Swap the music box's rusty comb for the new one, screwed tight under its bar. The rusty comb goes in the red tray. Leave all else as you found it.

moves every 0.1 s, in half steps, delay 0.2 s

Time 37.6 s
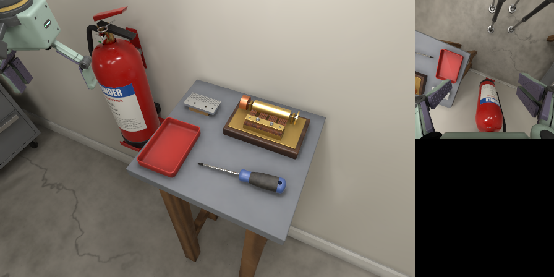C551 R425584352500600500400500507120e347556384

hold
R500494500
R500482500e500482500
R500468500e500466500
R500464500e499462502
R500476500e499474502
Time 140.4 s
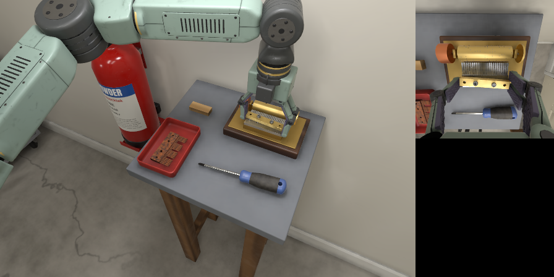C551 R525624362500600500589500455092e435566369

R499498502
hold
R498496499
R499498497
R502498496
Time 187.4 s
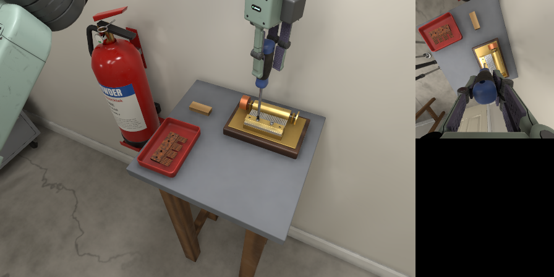C551 R521585364500600500585500552032e434547362

R498506499500618500500
R498506499500616500500e506528512
R498506499500616500500
R500506500497616501500
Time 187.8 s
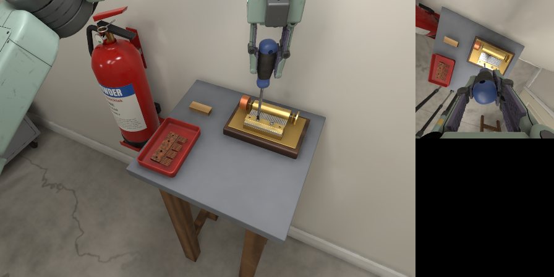C551 R521585363500600500598500483032e435549363

R499506502497618501500
R497506501498616499500
R498506499498616499500
R498506499499616502500
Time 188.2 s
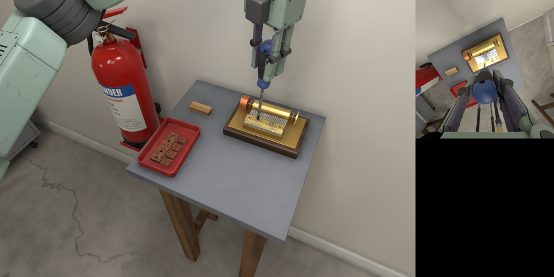C551 R521585363500600500554500416032e436554364

R500506500499620502500e498498499
R499506502499620502500
R499506502499620502500
R499506502497612501500
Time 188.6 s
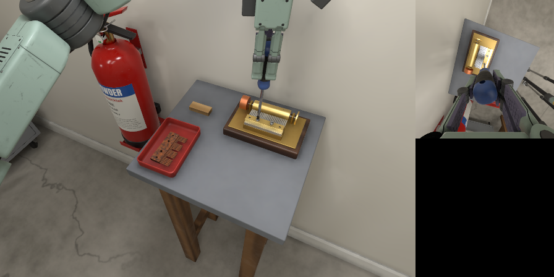C551 R521585363500600500465500406033e436555365

R499506502500574500500
R500504500500532500500
hold
hold
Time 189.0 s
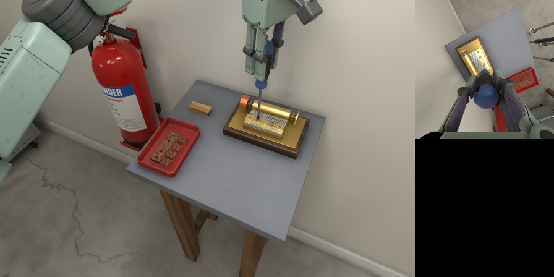C551 R520585364500600500418500443032e436557365

R500506500500536500500e495486497
R500506500500570500500
R499506502500586500500
R499506502499582502490
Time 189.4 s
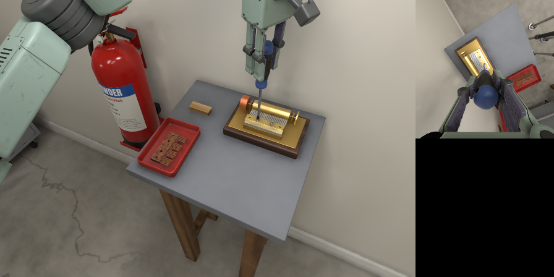C551 R521585364500600500413500451031e436556365

R501506503499552502470
R502504501500524500500
hold
hold
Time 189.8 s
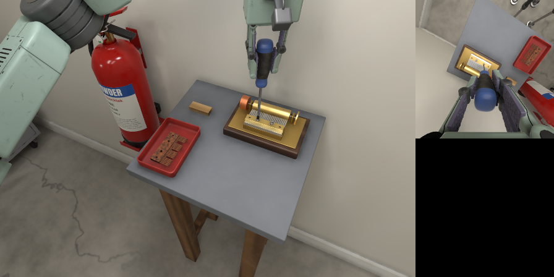C551 R520585364500600500400500500029e436556365

hold
hold
R500504500500520500500
R500506500500536500500
R500506500499544502500e500498500
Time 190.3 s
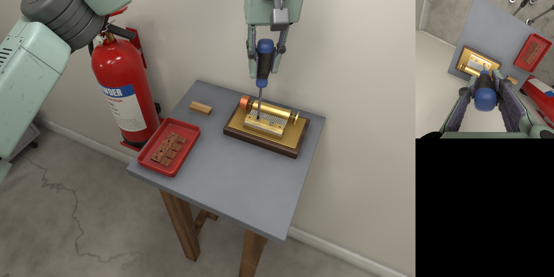C551 R521585364500600500400500501028e436556365

R500506500499542502500e493484497
R500506500499528502500
hold
hold
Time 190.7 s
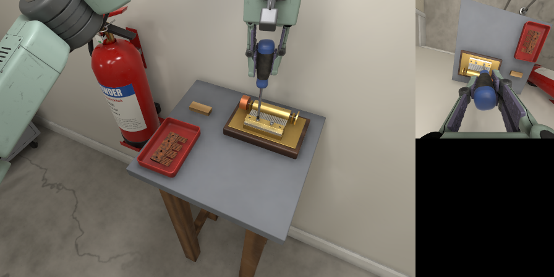C551 R521586364500600500404500529028e435554365

R500504500500492500500
R500504500500482500500
R500500500500484500500
R500496500
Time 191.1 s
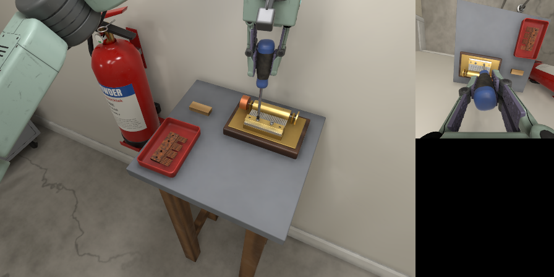C551 R521586364500600500404500526028e435554365

R500492500
R500486500500498500500
R500482500500488500500
R503482499500472500500
